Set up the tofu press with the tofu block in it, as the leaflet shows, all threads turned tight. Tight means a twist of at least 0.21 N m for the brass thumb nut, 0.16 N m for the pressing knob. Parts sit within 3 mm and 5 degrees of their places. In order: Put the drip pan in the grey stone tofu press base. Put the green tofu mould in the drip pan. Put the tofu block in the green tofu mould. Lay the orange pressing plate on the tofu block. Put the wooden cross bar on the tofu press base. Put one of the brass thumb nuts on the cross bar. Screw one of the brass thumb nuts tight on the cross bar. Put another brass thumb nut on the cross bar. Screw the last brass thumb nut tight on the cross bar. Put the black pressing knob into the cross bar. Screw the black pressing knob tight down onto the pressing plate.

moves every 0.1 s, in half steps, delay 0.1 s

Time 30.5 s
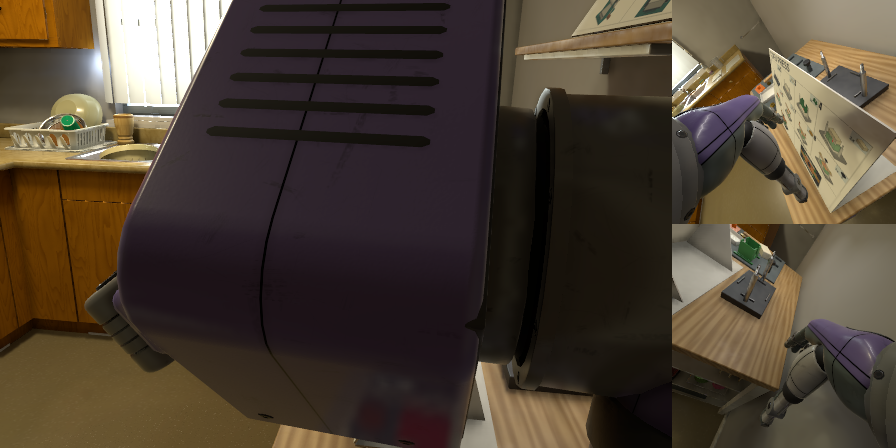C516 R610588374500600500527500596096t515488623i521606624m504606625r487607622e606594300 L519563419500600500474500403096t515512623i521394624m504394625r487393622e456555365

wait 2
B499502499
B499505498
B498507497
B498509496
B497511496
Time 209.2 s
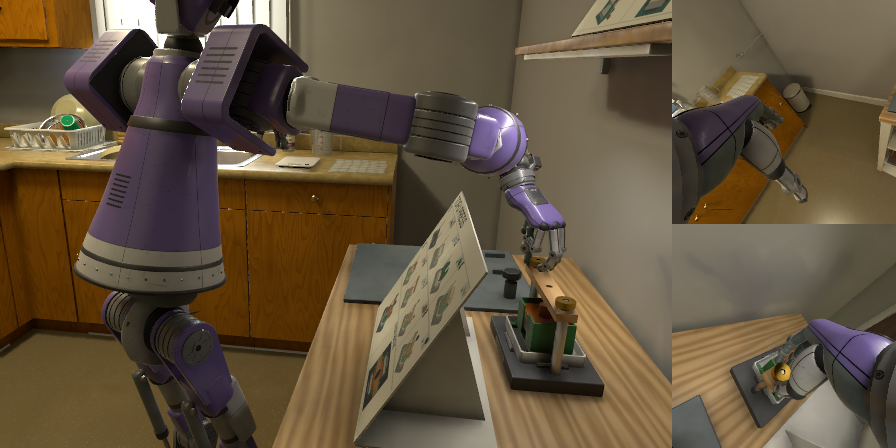C516 R593586483501600501559500419025t512526625i527566626m505566625r490543556e533519441 L452559633500600500438500421096t515512623i521394624m504394625r487393622e375553606

R498502498500394500500t499497499i500503499m500504500
R500500498502396500500t499499500i500502500
R500498498502396500500m500504501
R500498498502402500500i500501500e465470464
R502498498502416498500t502500500i499501500m501499500r500498505
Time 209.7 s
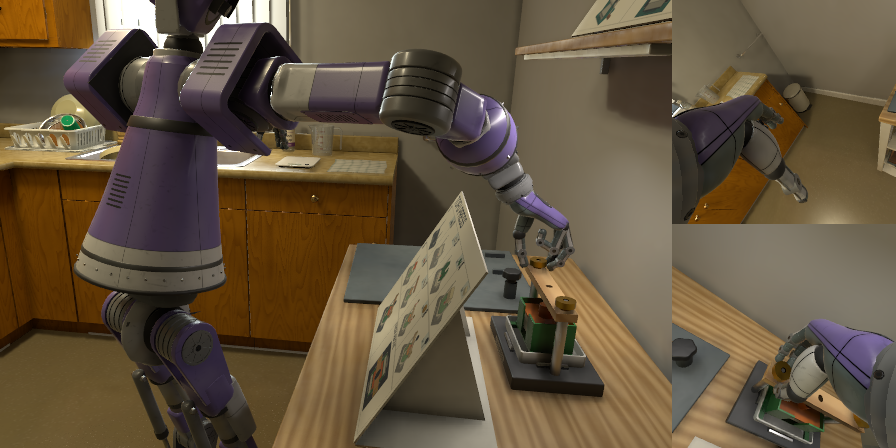C516 R592586483499600500599501514031t511524624i527569625m505571625r490543556e522507427 L452559633500600500438500421096t515512623i521394624m504394625r487393622e375553606

R504498500502432498500i498501500
R504498498500442498500t502500500
R504498498500446498500r500500502
R504498498502448498500t501500500r500500502
R502500498502448498500t502501500i499499500r500500503
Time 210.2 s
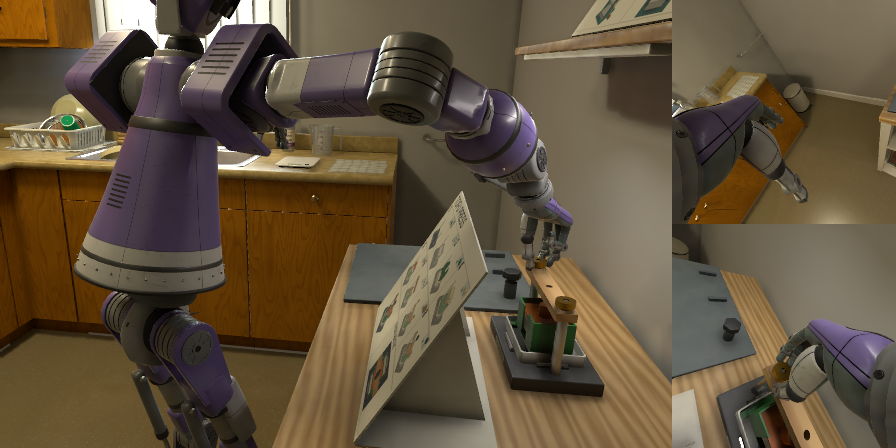C516 R592586483500600500576500565031t513524624i525570625m506569625r490541562e521506426 L452559633500600500438500421096t515512623i521394624m504394625r487393622e375553606

R502500498500442500500r500500503
R500500500500436500500r500500503
R500500504502450500500
R500500504502474500500
hold
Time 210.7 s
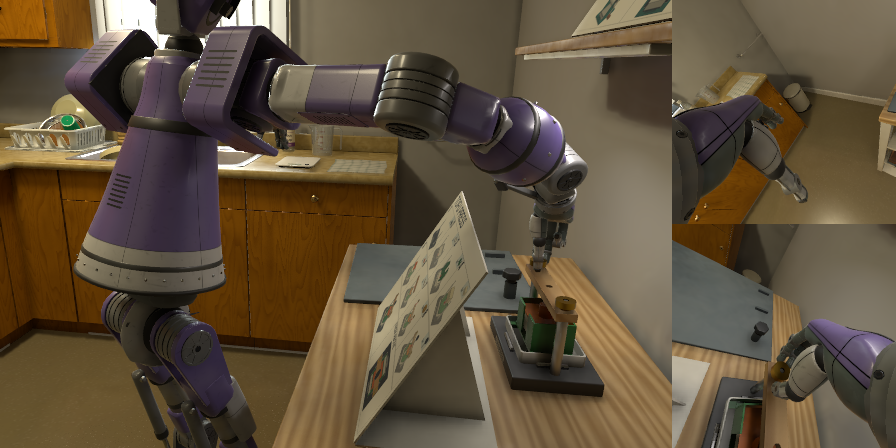C516 R592586483500600501541500591030t514524624i524569625m506569625r490541566e524511429 L452559633500600500438500421096t515512623i521394624m504394625r487393622e375553606

hold
hold
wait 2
R500498498
hold
hold
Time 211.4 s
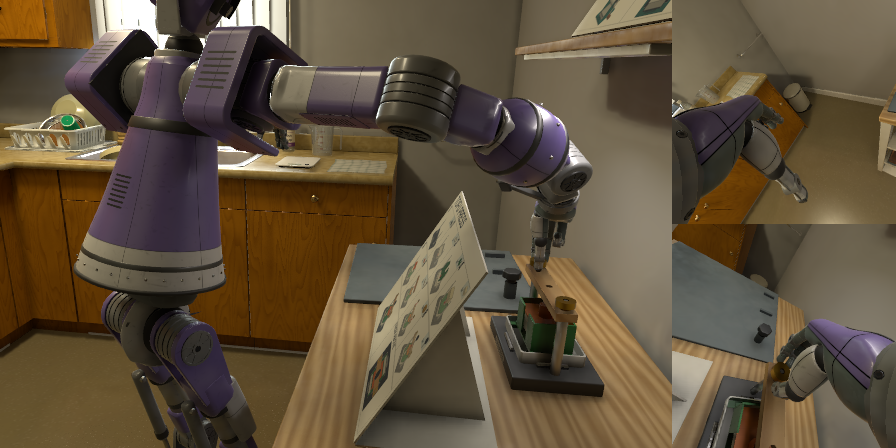C516 R592586482500600500540500592030t514524624i524569625m506569625r490541566e524511428 L452559633500600500438500421096t515512623i521394624m504394625r487393622e375553606

hold
R500500500500504500500t501504501i500495500m500496501
R500500500500508500500
R498500500500514500500t500504500i500494500m500495500
R500500500498524500500t500501499i500498499m500499499
R500502498498540500500t501507498i499496499m500497499r500500499
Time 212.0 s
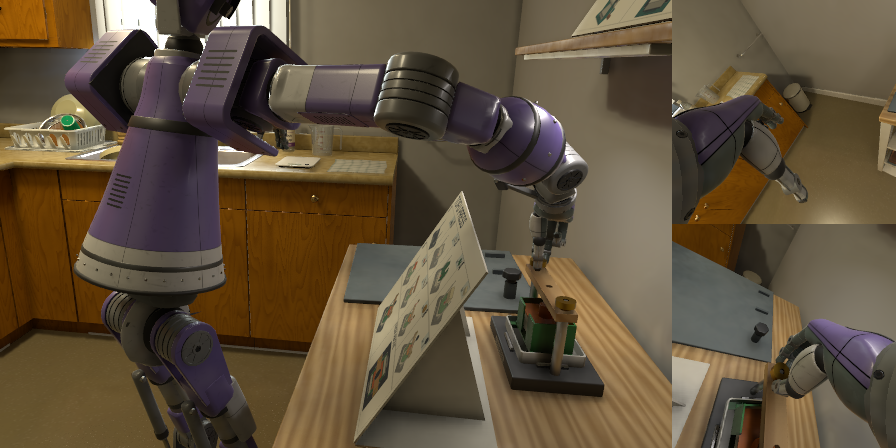C516 R592586483500600500550500587024t514527625i524566626m506565626r490541566e523510427 L452559633500600500438500421096t515512623i521394624m504394625r487393622e375553606

R500502498500554500500t502513497i499494498m500495498r500500497
R498500500500558500500t503515496i498492498m500493498
R498500500500556502500r500500497e494480496
R498500502500554502500i498491498r500500497
R498500502500554500500
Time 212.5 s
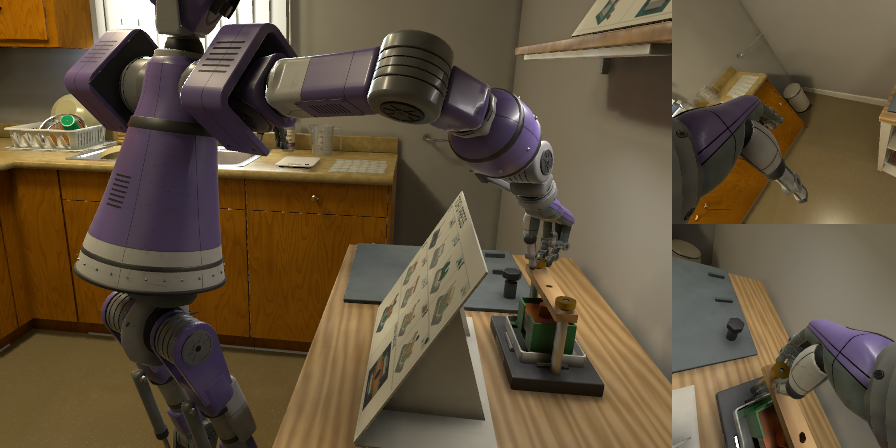C516 R592586482499600500586501551021t514529624i524566626m507565625r490541562e521504426 L452559633500600500438500421096t515512623i521394624m504394625r487393622e375553606

R500500502500536500500r500500497
R500500502500514500500
R500500500500504500500r500501497
hold
Rt503512497i499493498m499495498r500501498
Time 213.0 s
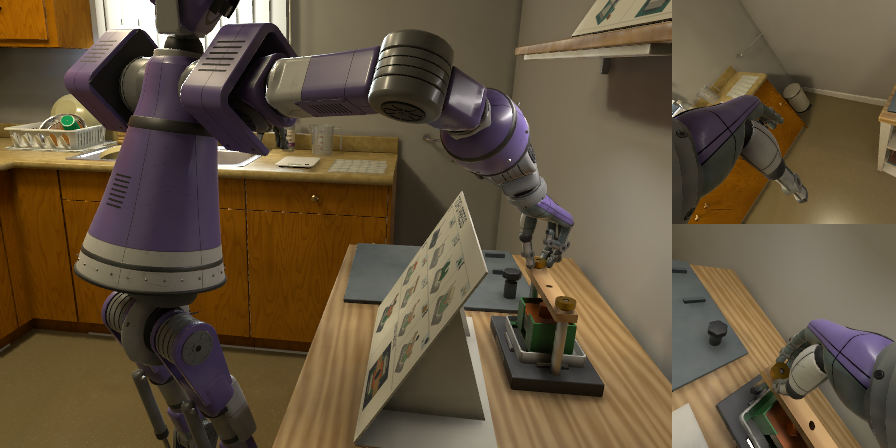C516 R592586482500600500593500536021t514529624i524566626m506564625r490542557e521505426 L452559633500600500438500421096t515512623i521394624m504394625r487393622e375553606

Rt503511497r500501499
R500500500500504500500t503518495i499490497m500492497
R500500500500510500500t504523492i498487496m500490496
R498502500500540502500
R498502500500574502500t504524492i498486496m499490496
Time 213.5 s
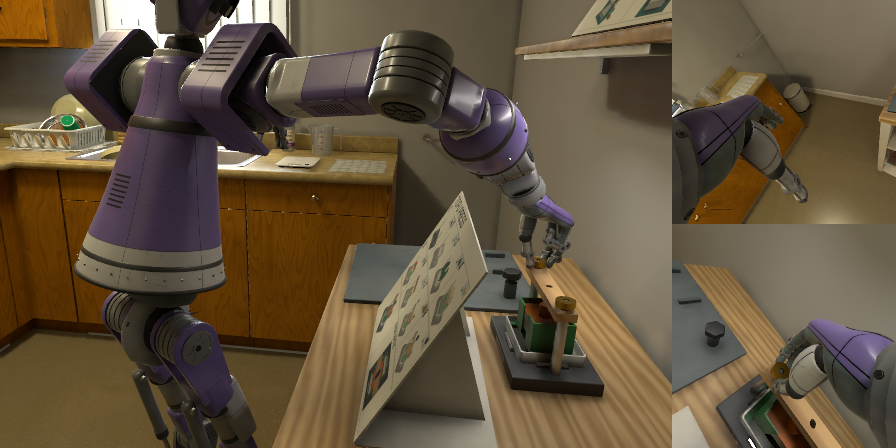C516 R592586482500600500599500515020t515530624i524565626m506564625r490542556e521505427 L452559633500600500438500421096t515512623i521394624m504394625r487393622e375553606

R500502500500562500500t504526491i498484495m500488495
R500500500498528500500t505530488i497483494m500487494r500501499
R500500500498506500500t506533486i497482493m500486493
Rt505528490i497485495m499488495
Rt504524492i498487496m499491497
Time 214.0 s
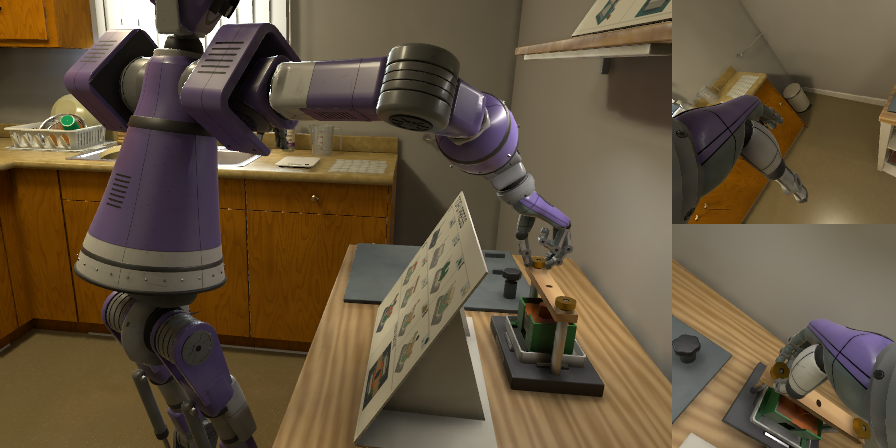C516 R592586482500600500600500494020t514529624i524565625m506563625r490543555e524508429 L452559633500600500438500421096t515512623i521394624m504394625r487393622e375553606

R500502500500518500500
R500502500500542502500m500491496
R500502500500552502500t505526491i497486496m500490496
R500502500498552500500t505529489i497484495m500488495
R500502500498536500500t505532487i497483494m499487494
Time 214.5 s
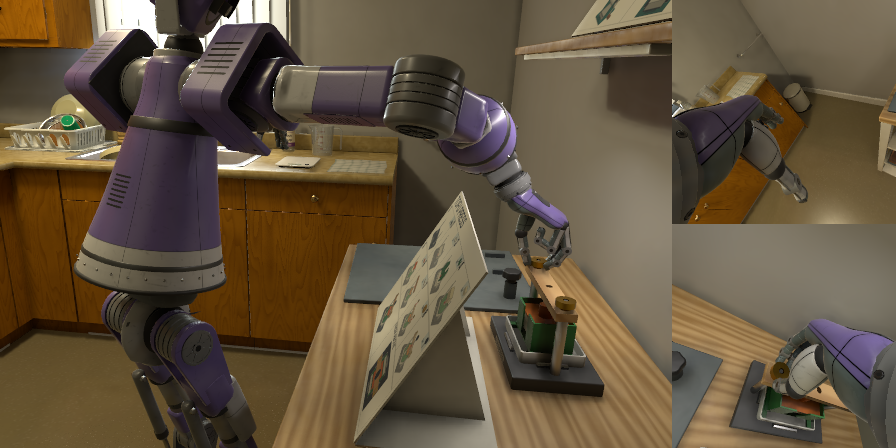C516 R592586482500600500592500460020t515529624i524565626m506563625r490543555e527513433 L452559633500600500438500421096t515512623i521394624m504394625r487393622e375553606

Rt505533486i497482493m499487494
R500502500500504500500
hold
hold
hold
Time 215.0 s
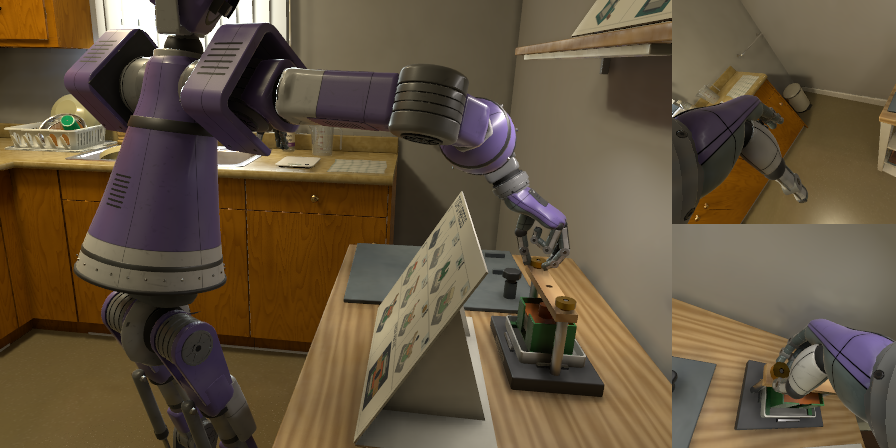C516 R592586483500600500589500454019t515530624i524565625m505562625r490543555e528514434 L452559633500600500438500421096t515512623i521394624m504394625r487393622e375553606

hold
hold
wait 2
R502502500500522500500
R502502500500546502500
R502502500500556502500
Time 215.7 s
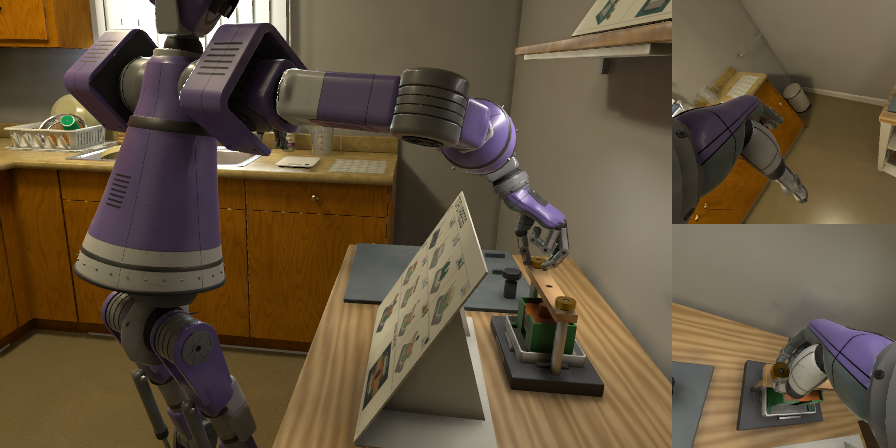C516 R592586483500600500580500440019t515530624i523565625m505562625r490543555e530516437 L452559633500600500438500421096t515512623i521394624m504394625r487393622e375553606

R502502500498552500500
R502502498498532500500
R502502498500512500500
hold
hold
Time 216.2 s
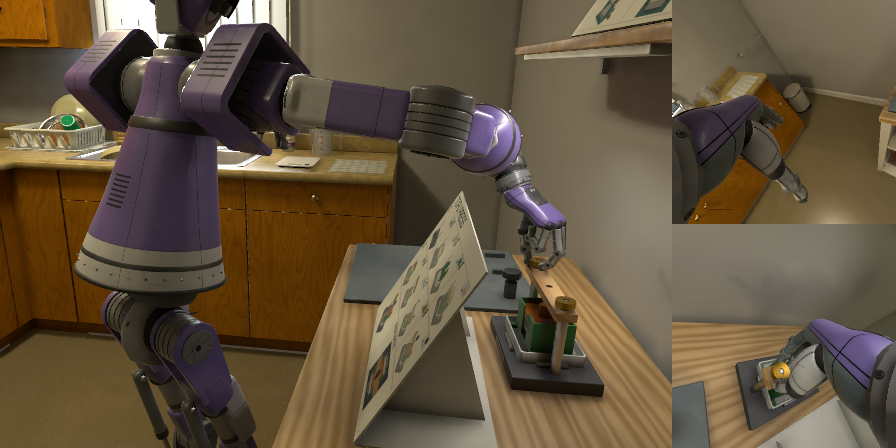C516 R592586483500600500563500422019t514529624i523565625m505562625r490543555e533520442 L452559633500600500438500421096t515512623i521394624m504394625r487393622e375553606

R502502498500524500500
R502502498500546500500
R502502498498554502500
R502502498498552502500e517516543
R502502498500534500500
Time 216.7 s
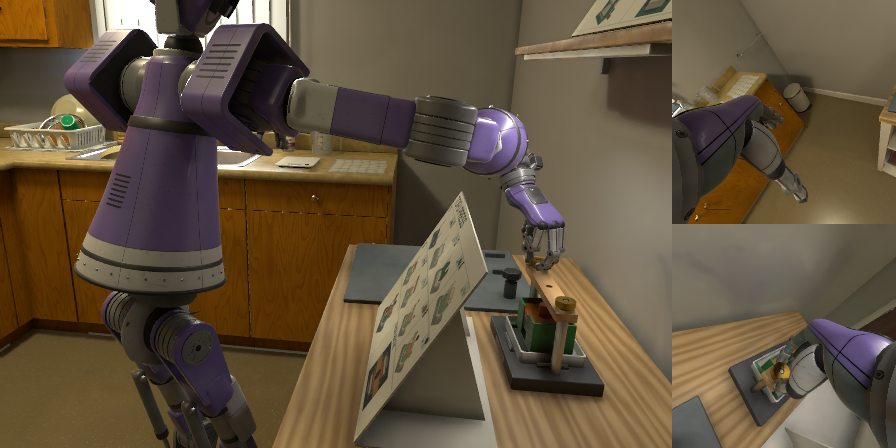C516 R592586483500600500528500404019t513529624i523564625m505562625r490543555e536524450 L452559633500600500438500421096t515512623i521394624m504394625r487393622e375553606

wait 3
Rt505526491i498487496m500490496
Rt502509498i499495499m500497499
Rt500499500i500501500m500501500
Rt500499500i500501500m500501500
Rt500499500i500502500m500502500
Rt500499500i500503500m500502500
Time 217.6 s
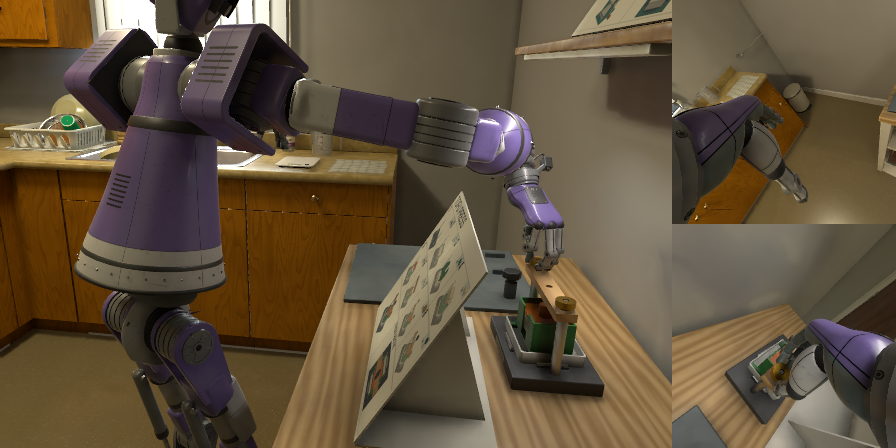C516 R592586483500600500526500403025t512526625i524566625m505565625r490543555e537524451 L452559633500600500438500421096t515512623i521394624m504394625r487393622e375553606

Rt501495499i500506500m500506500r500499502
Rt502494499i500509500m500506500r500499505
Rt502496500i500509500m501505500r500499505
Rt501499500i500507500r500499505
Rr500499505
R500502500500494500500t501501500r500499504
